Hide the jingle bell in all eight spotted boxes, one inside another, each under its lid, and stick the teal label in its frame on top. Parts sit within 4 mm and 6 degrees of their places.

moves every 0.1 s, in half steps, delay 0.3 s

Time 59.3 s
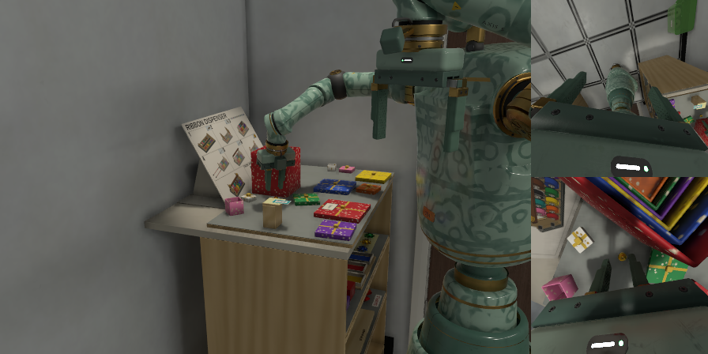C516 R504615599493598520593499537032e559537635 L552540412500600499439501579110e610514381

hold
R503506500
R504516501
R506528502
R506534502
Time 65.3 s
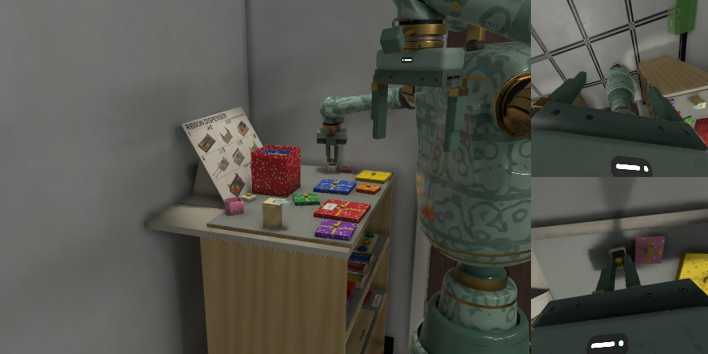C516 R562615688505598520596500473017e626550650 L552540412500600499439501579110e610514381

R501502506500504500500
R500506510502504501500
R499510507
R500514503
R502510501
hold
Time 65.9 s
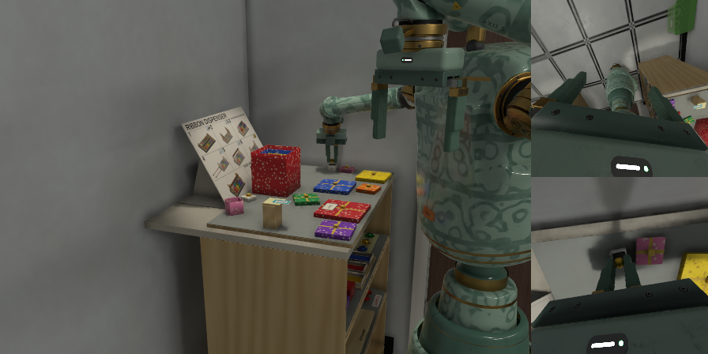C516 R562616689506598520596500471017e625550651 L552540412500600499439501579110e610514381

hold
R500500500500500500510
R500500500500500500505
hold
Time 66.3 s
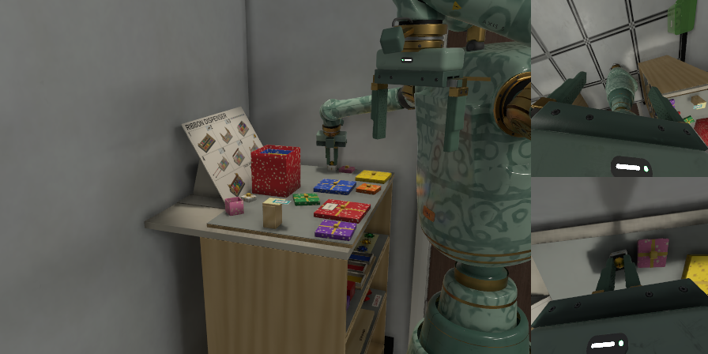C516 R562618689505598521596501471017e625550651 L552540412500600499439501579110e610514381

R500500500500500500477
hold
hold
hold
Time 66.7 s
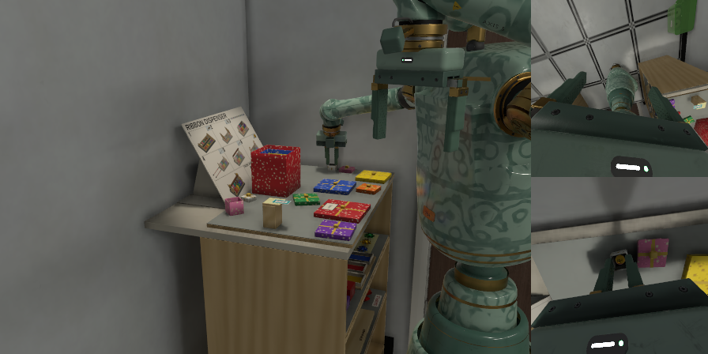C516 R562618689505598521596501471022e624550651 L552540412500600499439501579110e610514381

hold
R500500500497500500500
R500500500494500501500
R500502500490500503500e500512497
R500502497486500504500
R501504498486498504500
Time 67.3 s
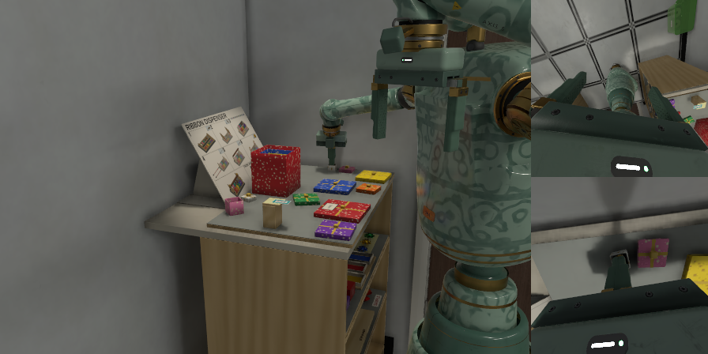C516 R562618689505598520596501471000e624550651 L552540412500600499439501579110e610514381

R500502500486498504500
R500504497485498506500
R500504497486498504500
R500502500489498501500
